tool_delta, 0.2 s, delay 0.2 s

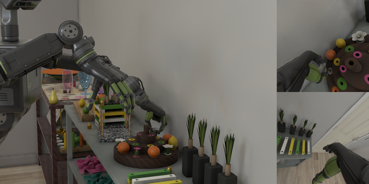R -76 262 1104, 0 100 0, 97 0 -24, 96, tips 15 -12 123, 21 106 124, 4 106 125, -13 107 122, -28 104 102. L 75 499 1690, 0 99 13, -100 1 -10, 13, tips 15 -32 124, 24 -59 125, 6 -60 125, -11 -43 56, -22 -42 51. Base. Camera 580, 0 19 98, 100 -1 0

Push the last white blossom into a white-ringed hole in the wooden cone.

R500500500500500500500 L500501510500500500487t501486496i498507498m500508497r500500500l501501501 B500500500
